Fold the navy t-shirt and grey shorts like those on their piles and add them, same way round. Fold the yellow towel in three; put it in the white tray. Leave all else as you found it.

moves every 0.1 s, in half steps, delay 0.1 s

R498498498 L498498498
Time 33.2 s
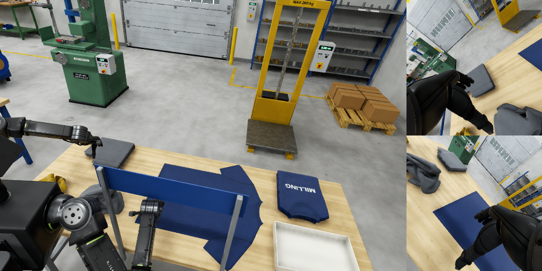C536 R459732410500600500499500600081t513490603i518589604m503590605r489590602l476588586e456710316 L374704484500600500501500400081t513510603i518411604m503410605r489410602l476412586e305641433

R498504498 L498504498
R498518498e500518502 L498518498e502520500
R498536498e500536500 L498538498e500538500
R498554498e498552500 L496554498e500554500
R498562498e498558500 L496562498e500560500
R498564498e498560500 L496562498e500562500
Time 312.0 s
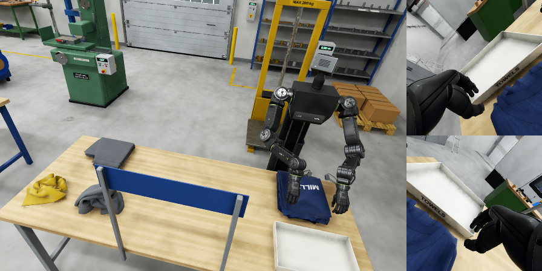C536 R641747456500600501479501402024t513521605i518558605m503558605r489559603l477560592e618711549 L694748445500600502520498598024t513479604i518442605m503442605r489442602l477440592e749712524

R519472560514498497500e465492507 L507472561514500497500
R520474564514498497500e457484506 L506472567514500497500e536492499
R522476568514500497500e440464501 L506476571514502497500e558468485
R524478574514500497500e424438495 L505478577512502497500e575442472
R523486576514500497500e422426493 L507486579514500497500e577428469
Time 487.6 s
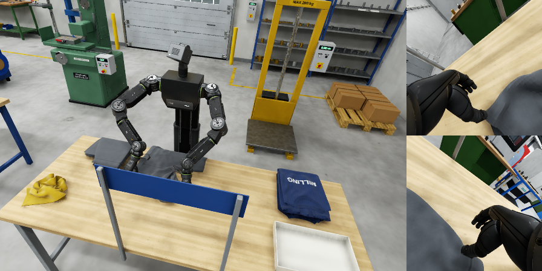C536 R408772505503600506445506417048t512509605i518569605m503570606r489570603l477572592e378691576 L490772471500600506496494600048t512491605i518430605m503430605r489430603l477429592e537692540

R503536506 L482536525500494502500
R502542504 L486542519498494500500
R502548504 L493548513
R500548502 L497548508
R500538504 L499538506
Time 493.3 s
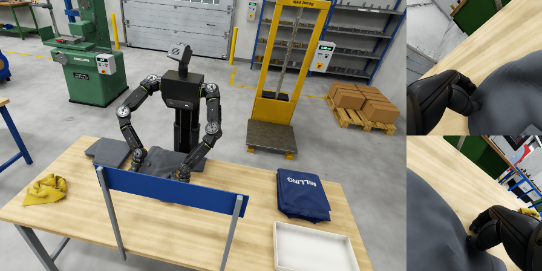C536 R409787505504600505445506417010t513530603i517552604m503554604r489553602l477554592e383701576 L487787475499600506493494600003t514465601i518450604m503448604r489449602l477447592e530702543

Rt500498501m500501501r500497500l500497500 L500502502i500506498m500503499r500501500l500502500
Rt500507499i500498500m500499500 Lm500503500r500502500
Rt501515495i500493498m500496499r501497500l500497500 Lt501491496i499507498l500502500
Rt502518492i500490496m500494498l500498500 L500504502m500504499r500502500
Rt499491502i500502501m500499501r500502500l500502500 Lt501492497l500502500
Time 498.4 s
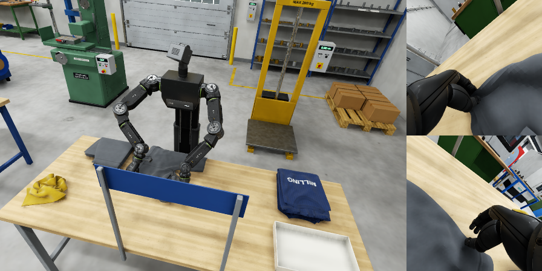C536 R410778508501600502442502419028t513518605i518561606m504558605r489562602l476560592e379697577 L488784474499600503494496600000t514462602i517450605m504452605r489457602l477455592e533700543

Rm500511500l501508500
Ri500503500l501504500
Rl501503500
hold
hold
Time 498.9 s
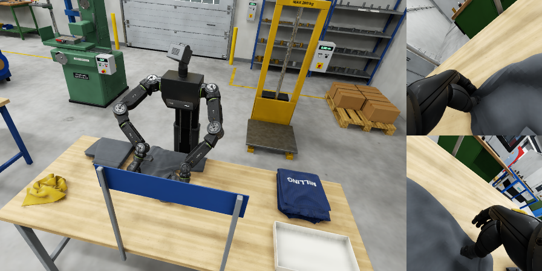C536 R410778509501600502442503419052t513507605i518572606m504572605r489572602l477574592e379697577 L488784474499600503494496600000t514462602i517450605m504452605r489457602l477455592e533700543

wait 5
R500510502
R500522502498502498500
R500530504
R502532504
R502522502
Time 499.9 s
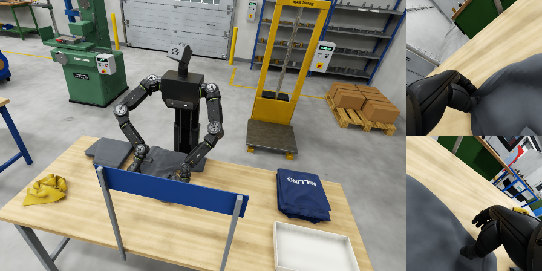C536 R410781509502600502441503419052t513507605i518572606m504572605r489572602l477574592e380699578 L488784474499600503494496600000t514462602i517450605m504452605r489457602l477455592e533700543

R502514502
hold
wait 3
R500500502
R500502502
R500504502
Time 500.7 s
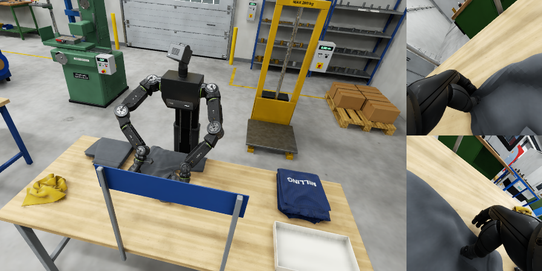C536 R411783509502600502441503419052t513507605i518572606m504572605r489572602l477574592e381700578 L488784474499600503494496600000t514462602i517450605m504452605r489457602l477455592e533700543

R502506502
R502506502
R502508504
R500508504
R500508504
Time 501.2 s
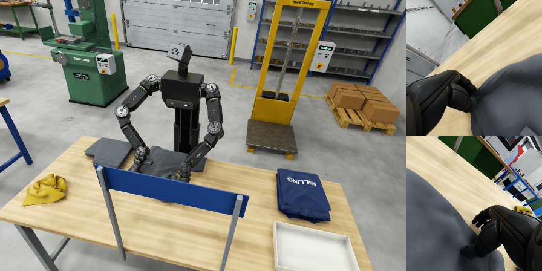C536 R411785509502600502441502419052t513507605i518572606m504572605r489572602l477574592e381701578 L488784474499600503494496600000t514462602i517450605m504452605r489457602l477455592e533700543

R500506502
R502506502t500502500i500498500m500497500r500497500l500499500
Rt500503500i500499500m500499500r500495500l500495500
Rt500510499i500496499m500497499r500495500l500495500
R500502502t501519497i500491499m500495499r500496500l499496499
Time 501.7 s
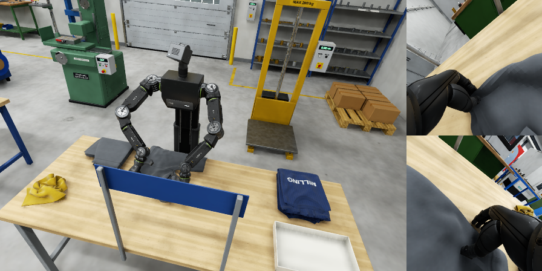C536 R411786509502600502441502419049t513509605i518570606m503571605r489569602l477570592e382702578 L488784474499600503494497600000t514462602i517450605m504452605r489457602l477455592e533700543

Rt501519497i500490499m500493499r500496500l500497499
R500502502t501517497i500490499m500493500r500495500l500495500
R500502502t500507499m500494500r500493500l500493500
R500504502t500501500i500497500m500495500r500493500l500493500
Rt500498501r500494500l500494500
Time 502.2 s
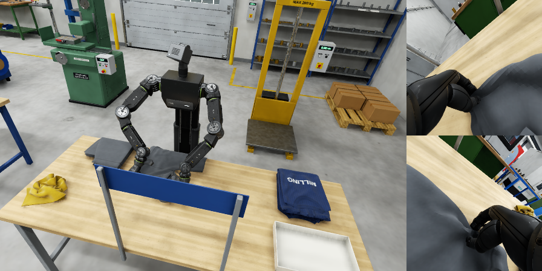C536 R411787509502600502441502419019t513528602i518558604m504561604r489560602l477561592e382702578 L488784474499600503494497600000t514462602i517450605m504452605r489457602l477455592e533700543

Rt500497501r500496500
Rt500496502i500501501m500499501r500497500l500497500
hold
Rt500496501
Rt500495501i500502500m500501500r500501500l500502500
Rt499492501i500504500m500503500r500506500l500506500
Rt499490501i500506500m500504500r500508500l500508500
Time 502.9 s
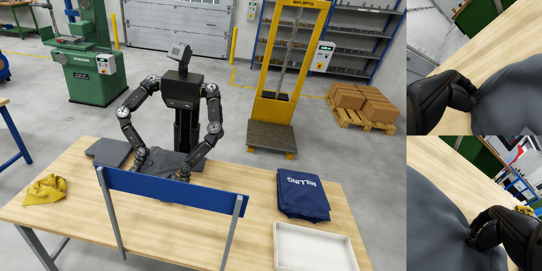C536 R411786509502600501441502419020t513525603i518557605m504559605r489555602l477557592e382702578 L488784474499600503494497600000t514462602i517450605m504452605r489457602l477455592e533700543

Ri500505501m500504501r500507500l500507500
Rt500490501i500504501m500503501
Rt500491501i500504501m500503501
Rt500493501
Rt500500501i500500501m500499500r500497500l500497500
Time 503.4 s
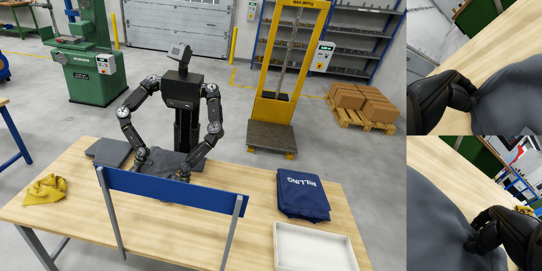C536 R411786509502600501441502419033t512516604i518561605m504562605r489563602l477565592e382702578 L488784474499600503494497600000t514462602i517450605m504452605r489457602l477455592e533700543

Rt501509499i500496500m500498500r500493500l500493500
R500504502t502518496i500492498m500496499
Rt502524494i500488497m500494499r500495500l500495500
Rm500494499r500497500l500497500
Rt501512496i500492498m500494499r500496500l500496500
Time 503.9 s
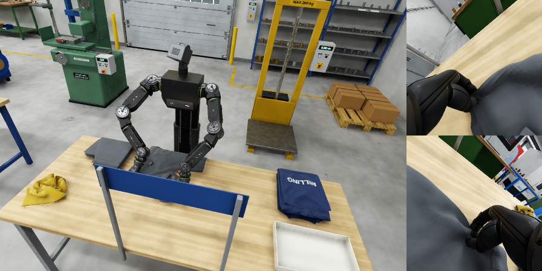C536 R410787509502600502441502419009t514533601i518552604m504557604r489556602l477558592e382702578 L488784474499600504494496600000t514462602i517450605m504452605r489457602l477455592e533700543

R502502504t500505499i500496500r500496500l500496500
Rt500500501i500498500m500498500r500496500l500496500
R500504502t500497501i500499500r500497500l500497500
Rt500496502m500499501r500497500l500497500
Rt500495502i500500501m500500501
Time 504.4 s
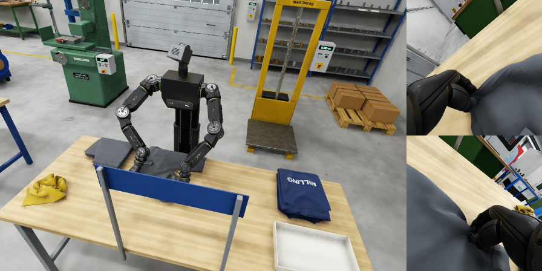C536 R410787509502600501441502419005t513534602i518551604m504553604r489550603l476551592e382703578 L488784474499600503494497600000t514462602i517450605m504452605r489457602l477455592e533700543

R502504504t499494502i500501501
hold
Rt499494502i500502501r500501500l500501500
Ri500501501m500499501r500503500l500503500
Rt500499501m500500501r500499500l500499500
Rt501508497i500495498m500497499
Rt502516494i499491497m500495498r500497500l500497500
R500504502m500495498
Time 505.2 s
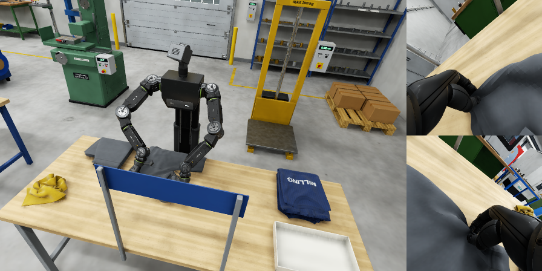C536 R411787509502600501441502419003t513535602i518549604m504551604r489549603l476550592e382703578 L488784474499600503494497600000t514462602i517450605m504452605r489457602l477455592e533700543

Rt502513495i500492497
Rt502513494i500491497m500496499r500499499l501499500
Rt502514494r500498499
R500504502i499490497l500499500
Rm500495499l500499500
Rm500495498r500499500l500499500
Rt502515493i500490496r500499500l500499500
Ri500489496l500499500
Rr500499500l500499500
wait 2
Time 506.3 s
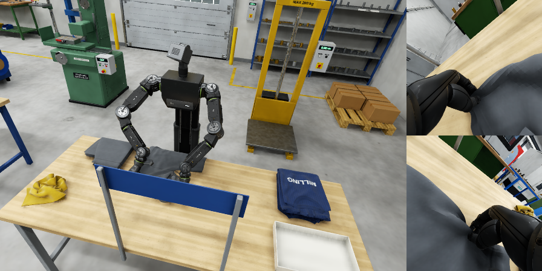C536 R411787509502600501441502419001t513535602i518549605m503549605r489546602l477547592e382702578 L488784474499600503494497600000t514462602i517450605m504452605r489457602l477455592e533700543

R502500504 L502490502
R502494504500498502500 L504482502498502500500
R502484504500494502500 L508468503496502500500
R502474504498492504500 L510458505494504499500
R503464506496492504500 L514446505492504499500
R503460508493492505500 L515440507490506499500
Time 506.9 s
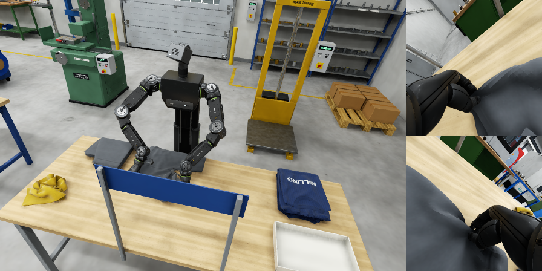C536 R411784509500600501444501417001t513535602i518549605m503549604r489545602l477547592e380701578 L489778474500600501495499600000t514462602i517450605m504452605r489457602l477455592e538697542

R505460510493490505500 L517438510490506499500
R505462510492490505500 L519436512490508499500
R505464510492488505500 L519438516490508501500i500512495e550464502
R507464513492490505500 L519436518490508501500e550464504
R507464515492490505500 L518438520490506501500e548464506
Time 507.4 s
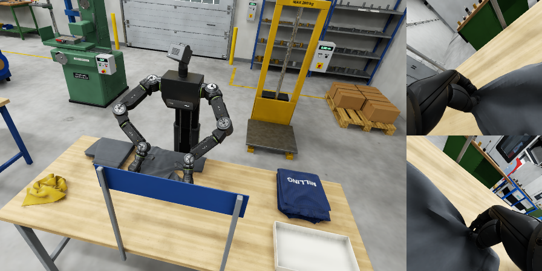C536 R412776510497600495450494414001t513536602i518549605m503549604r489545602l477547592e376698580 L492766476500600493500507600000t514462602i517450605m504452605r489457602l477455592e549690542

R507464515492490505500 L516438521490506499500
R507466517490490505500 L516440523490506499500
R507466517490488503500e483482507 L516440525490508501500
R506466519490488503500 L518442528490508501500
R506466519490490505500 L517442530490508501500
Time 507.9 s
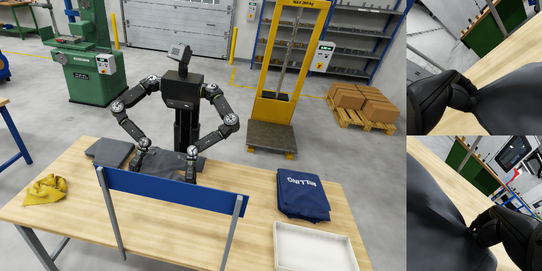C536 R413770513494599488456487411001t514536602i518549605m503549604r489545602l477547592e372695582 L496755480499599486505514599000t514462602i517450605m504452605r489457602l477455592e558684544

R506466519490490505500 L517442534490508501500
R508468521490490505500 L517442536488508501500
R508468523490490503500 L517444538488508501500
R508468523490490503500 L517446540488508501500e544476524
R508468525490490503500 L516448542490508501500
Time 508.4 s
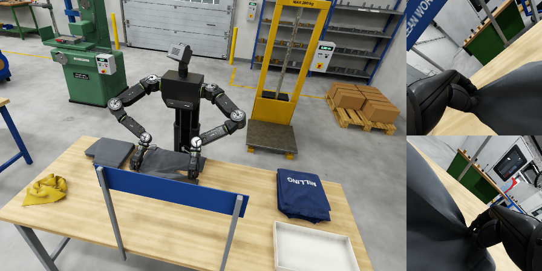C536 R414763516492598481463479409001t514536602i518549605m503549604r489545602l477547592e369693584 L499744486498598479510522597000t514462602i517450605m504452605r489457602l477455592e568681549

R508470525490490505500 L516450544490508501500
R510470527490488505500 L516454546490506501500
R510472527490488503500 L514456545490506501500
R510472529490488503500 L516456548490506501500
R507474533490488503500t501515494e485488515 L516458550490506501500
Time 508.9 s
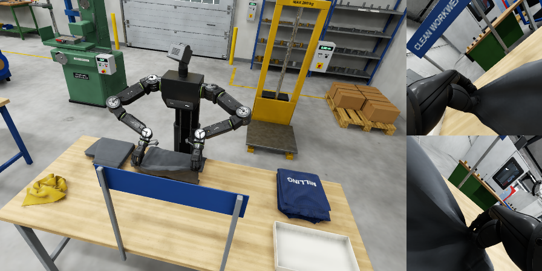C536 R416758521491596473470472409001t514536602i518549605m503549604r489545602l477547592e365691588 L502735494496596472514529595000t514462602i517450605m504452605r489457602l477455592e576677554

R509474535490488503500 L515460554490506501500
R509476537490488503500m501495498r500499500 L515462554490506501500
R509478537492488503500t501515493l500499500 L513466553490506501500
R509480535492490501500i499487495 L514470551492506501500
R508484529494492501500r500499500 L512476543494504501500
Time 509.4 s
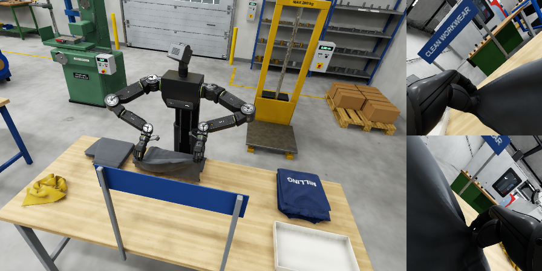C536 R418753527492594467478466409000t514537602i518550606m504549605r489544602l477546592e362690591 L505728504494594465518535592000t514462602i517450605m504452605r489457602l477455592e583676561

R506488523494494501500 L509482535494504501500
hold
R501496508 L503494512
hold
hold
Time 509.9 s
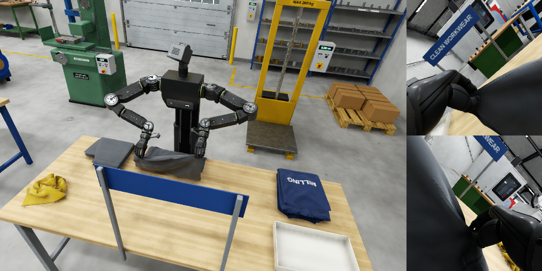C536 R419752530492593464481463409000t514537602i519550606m504549605r489544602l477546592e361690593 L506726508492593463519538591000t514462602i517450605m504452605r489457602l477455592e585676564

hold
hold
hold
hold
hold
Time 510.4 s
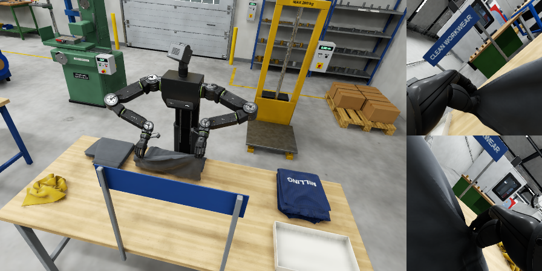C536 R419752530492593464481463409000t514537602i519550606m504549605r489544602l477546592e361690593 L506725508492593463519538591000t514462602i517450605m504452605r489457602l477455592e586676564

hold
L500498502
hold
R498500500 L500498500 B499500500
R498500498 L498498496 B498500500
R498498496 L499498494 B496500500
R499498494 L499498492 B495500500
R497498490 L497498490 B494500500
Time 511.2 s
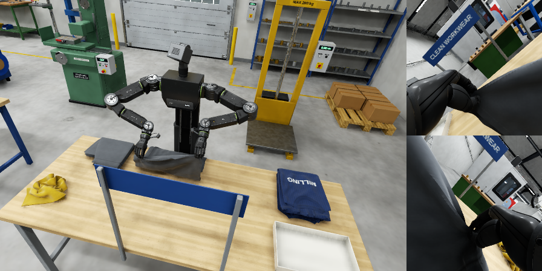C536 R419752530492593464481463409000t514537602i519550606m504549605r489544602l477546592e362690594 L506726508492593463519538591000t514462602i517450605m504452605r489457602l477455592e585676565

R497498486 L497496488 B494500500
R496498482 L495498484e489494487 B492500500
R496498480 L496498480e489494487 B491500500
R494498479 L496498480e489496487 B490500500
R494498477 L496496478e485496485 B490500500
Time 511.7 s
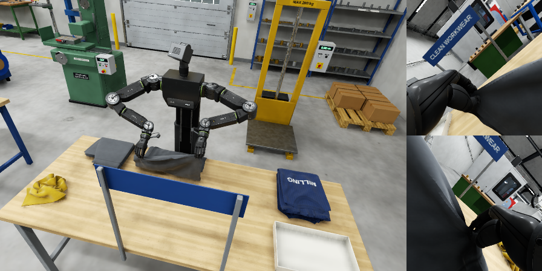C536 R419752530492593464481463409000t514537602i519550606m504549605r489544602l477546592e363689597 L506725508492593463519538591000t514462602i517450605m504452605r489457602l477455592e585675567

R494498473e507492487 L494498473 B488500500
R494498471e507490485 L492498471 B487500500
R493498469 L493498469 B487500500
R493498467 L495496467 B486500500
R491498463 L493498465 B485500499
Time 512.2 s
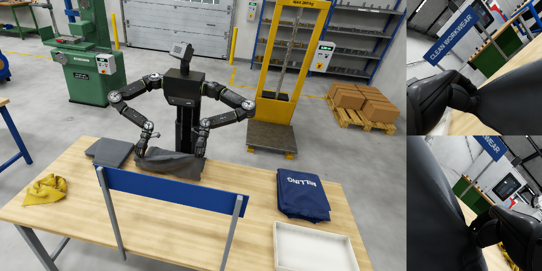C536 R419752531492593464481463409000t514537602i519550606m504549605r489544602l477546592e365688601 L506726509492593463519537591000t514462602i517450605m504452605r489457602l477455592e584674571

R491498463 L493498463 B484500499
R491498463 L493498463 B484500500
R491498461 L491498461 B484500500
R492498459 L492498459 B483500500
R492498457e514492481 L490498457 B483500500
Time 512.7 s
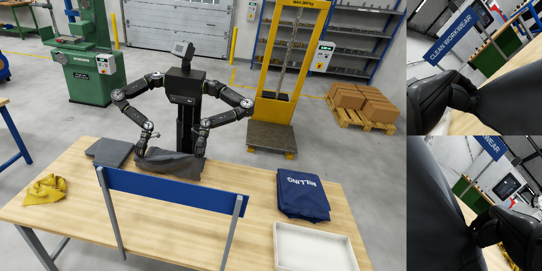C536 R419752531492593464481463409000t514537602i519550606m504549605r489544602l477546592e369688607 L506726509492593463519537591000t514462602i517450605m504452605r489457602l477455592e582675576

R492498457 L490496457 B482500500
R490498457 L492496457 B482500500
R490498457 L492496457 B482500500
R490496457 L492496457 B482500500
R490498455 L490498455e472492477 B482500499
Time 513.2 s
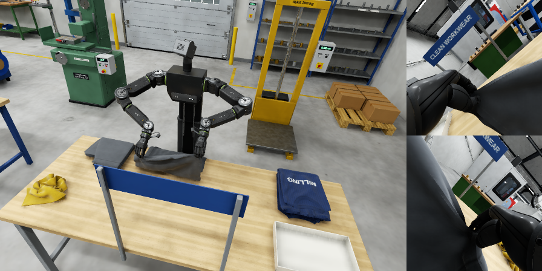C536 R419752531492593464481463409000t514537602i519550606m504549605r489544602l477546592e374687612 L506725509492593463519537591000t514462602i517450605m504452605r489457602l477455592e579675581

R490498455 L492498455 B482500499
R490496455 L490498457 B482500500
R490496457e520494480 L492498457 B482500500
R492496459e522494478 L492496459 B482500500
R492498459 L492496459 B483500500
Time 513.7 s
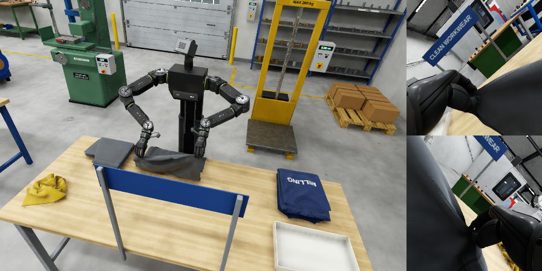C536 R418752531492593464481463409000t514537602i519550606m504549605r489544602l477546592e379686618 L506726509492593463519537591000t514462602i517450605m504452605r489457602l477455592e576674586

R492498459 L492498459 B483500500
R492498459 L492498459 B484500500
R489498461 L491498461 B484500500
R491498463 L493496463 B485500500
R491498465 L493496465 B486500500
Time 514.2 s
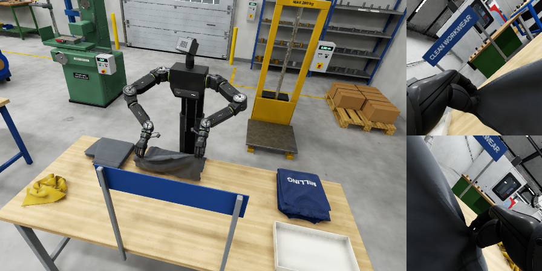C536 R418752531492593464481463409000t514537602i519550606m504549605r489544602l477546592e384687623 L506726509492593463519537591000t514462602i517450605m504452605r489457602l477455592e572674591

R493498467 L493496467 B487500500
R493498469 L493498469 B487500500
R492498471 L494498471 B488500499
R494496475e521498484 L494496473 B489500499
R494496475e521496486 L494496475 B490500500
